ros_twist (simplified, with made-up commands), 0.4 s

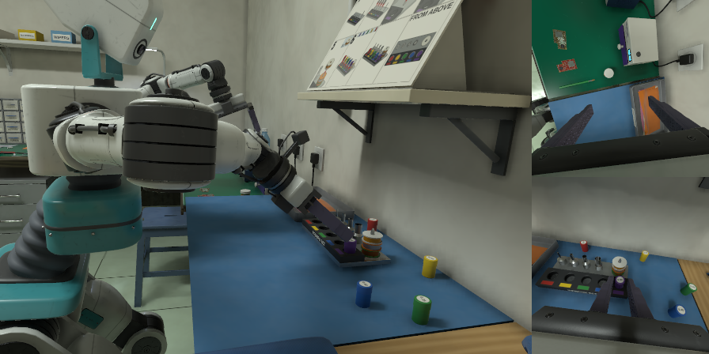R 512 -314 72, 76 -11 -64, -14 -99 0, 32. L 465 222 169, 37 -5 -93, 92 -13 37, 128. Base. Camera 111 -880 326, 37 91 -21, 93 -37 4

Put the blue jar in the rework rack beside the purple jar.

right_twist: {linear: {x: -0.003, y: 0.002, z: 0.007}, angular: {x: 0.00, y: 0.00, z: 0.00}}
right_gripper: {position: 0.032}
left_twist: {linear: {x: 0.000, y: 0.000, z: 0.000}, angular: {x: 0.00, y: 0.00, z: 0.00}}
left_gripper: {position: 0.128}
cmd_vel: {linear: {x: 0.000, y: 0.000}, angular: {z: 0.000}}
